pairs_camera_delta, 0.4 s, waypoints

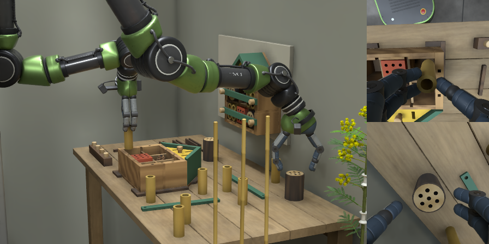R 297 113 1603, -2 98 22, -99 -4 12, 67, tips 0 -43 145, 12 42 147, -12 42 146. L -163 9 1794, 1 98 19, -26 -18 95, 17, tips 0 18 145, 12 -17 146, -12 -15 146. Base. Camera 555, -1 -98 -22

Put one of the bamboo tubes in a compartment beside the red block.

R: position x=+0 y=+0 z=+0 grip=+1 thumb thumb_x=+0 thumb_y=+0 thumb_z=+0 index index_x=+0 index_y=+1 index_z=+0 middle middle_x=+0 middle_y=+1 middle_z=+0 | L: position x=+3 y=+5 z=+0 rotation rx=+0.1 ry=-0.1 rz=+0.6 grip=-15 thumb thumb_x=+0 thumb_y=-7 thumb_z=-3 index index_x=+0 index_y=+5 index_z=-2 middle middle_x=+0 middle_y=+7 middle_z=-3 | base forward=+0 left=+0 turn_left=+0.0
